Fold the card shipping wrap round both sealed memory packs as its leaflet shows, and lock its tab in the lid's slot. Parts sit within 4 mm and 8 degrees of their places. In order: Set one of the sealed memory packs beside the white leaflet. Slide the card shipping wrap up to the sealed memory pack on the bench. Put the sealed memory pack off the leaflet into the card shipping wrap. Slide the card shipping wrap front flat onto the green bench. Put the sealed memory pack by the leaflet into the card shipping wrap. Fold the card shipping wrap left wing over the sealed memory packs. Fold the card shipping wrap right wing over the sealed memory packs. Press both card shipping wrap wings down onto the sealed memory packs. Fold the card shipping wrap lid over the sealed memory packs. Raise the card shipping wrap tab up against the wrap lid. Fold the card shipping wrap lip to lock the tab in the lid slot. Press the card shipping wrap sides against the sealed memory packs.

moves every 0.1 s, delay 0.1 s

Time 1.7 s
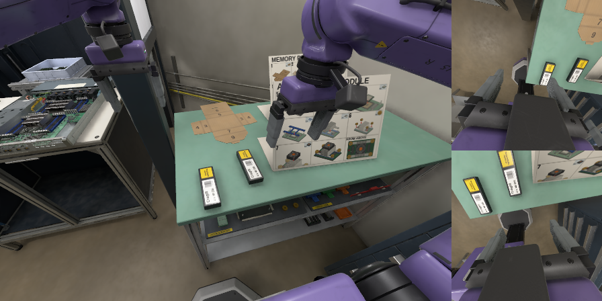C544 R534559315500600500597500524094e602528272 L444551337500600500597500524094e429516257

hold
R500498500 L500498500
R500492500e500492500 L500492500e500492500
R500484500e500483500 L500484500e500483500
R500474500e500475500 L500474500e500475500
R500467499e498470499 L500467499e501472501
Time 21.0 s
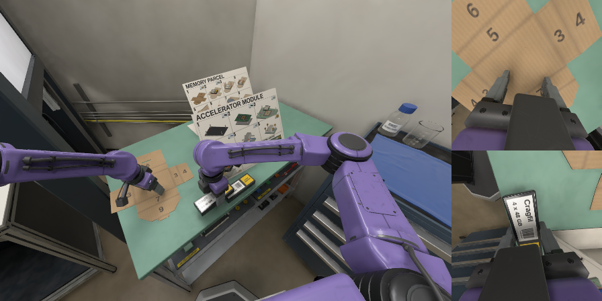C544 R487631320500600500436500577051e571573317 L425641333507597521594500467069e404530263

L520507461494515503500
L515506471495511502500
L509506483
hold
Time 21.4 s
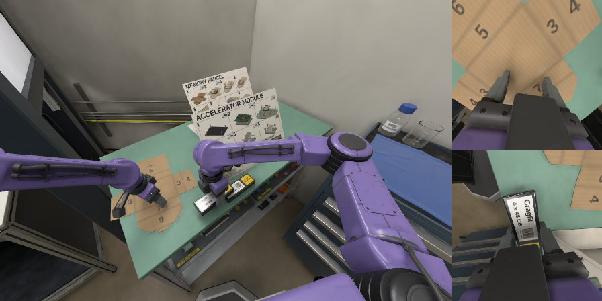C544 R487631320500600500436500577051e571573317 L430642322508598516589500454070e405527260

hold
hold
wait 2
L500506497499501500500e491507501
L501506497e478515499
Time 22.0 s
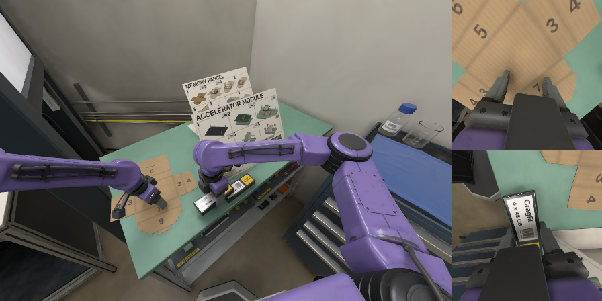C544 R487631320500600500436500577051e571573317 L431642321508599515588500453070e406526260

Le465523497
Le458530496
Re500504500 Le455536495
Le455542494
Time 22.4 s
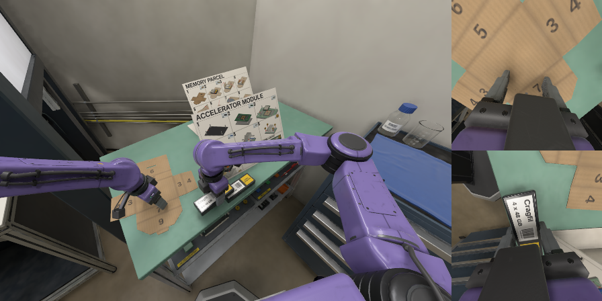C544 R487630320500600500436500577051e571573317 L431641321507599514588500453070e397531259

Le457546493
Le466541494
L499506499
hold
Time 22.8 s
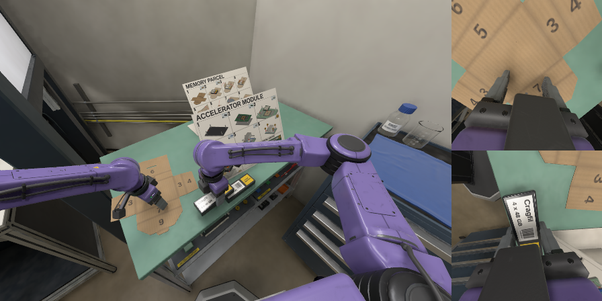C544 R487631320500600500436500577051e571574317 L431642321507599514588500453070e384543256

hold
hold
hold
L501506496
L503506493499500501500
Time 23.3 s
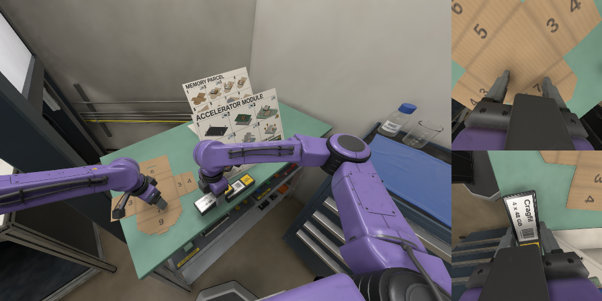C544 R487631320500600500436500577051e571574317 L431642321508599514588500453070e382546256

L508506486498501501500
L513506479e503498501
L518506474497502501500e503497501
L520506470497502502500e504495501
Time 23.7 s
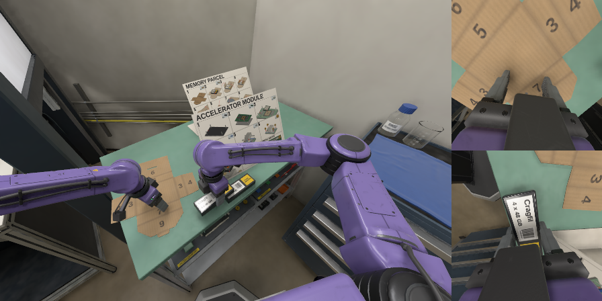C544 R487631320500600500436500577051e571574317 L433642319507599514588500452069e382545255

L521506469497502502500
L521506469497503502500
L522506469
L521506469497503502500
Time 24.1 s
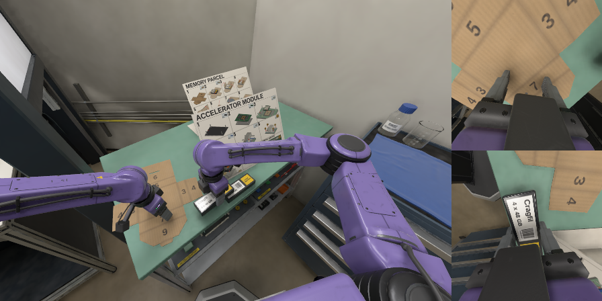C544 R487631319500600500436500577051e571574317 L439642310506599510587500450070e384543255

L522506468
L520506469497502502500e510494506
L515506477e507497506
R498500500 L508505486
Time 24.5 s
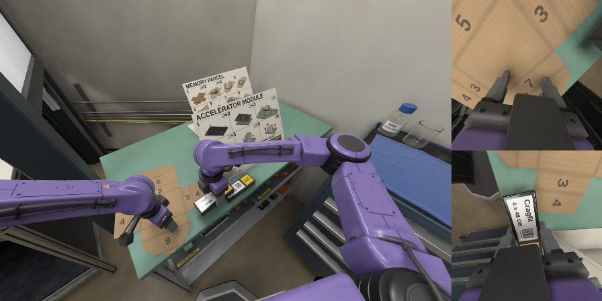C544 R487631319500600500436500577051e571574317 L446642301505600508586500448069e387539256

R490500500500502500500 L503496493
R479500500500504500500 L498487496499502500500
R461499500500506500500 L488481498500505501500
R446499499500508500500e447496504 L474479498500509501500
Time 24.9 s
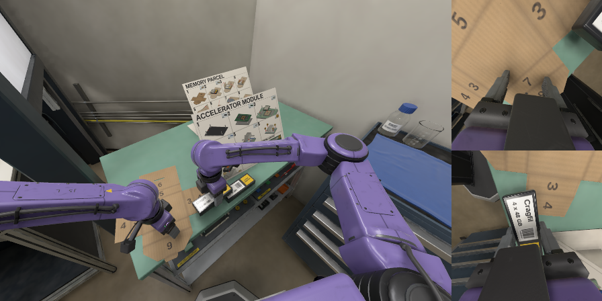C544 R485631319500600500437500578051e568574317 L447641297504600506585500447070e387539256

R435499498500510500500e437498502 L458486497499514501500e469512463
R431500498500511501500e433500497 L445492497498519502491e463522458
R429499498500511501500e432498492 L437495497498522502500
R430500498501511501500e433501487 L434497497498523503484
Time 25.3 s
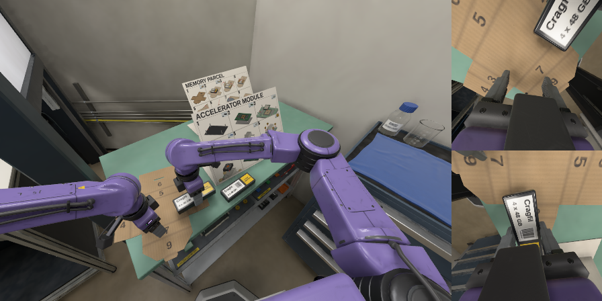C544 R467630319501600499445501584051e550572318 L437635297504600505577500437062e379541245

R430500498501511501500e431502481 L433497496498523503500e472531454
R434499498501511501500e435503476 L433498495497523503460e477532456
R452500498500508501500 L432498496497524503460e482534459
R473499499 L436498496497523503484e486532464
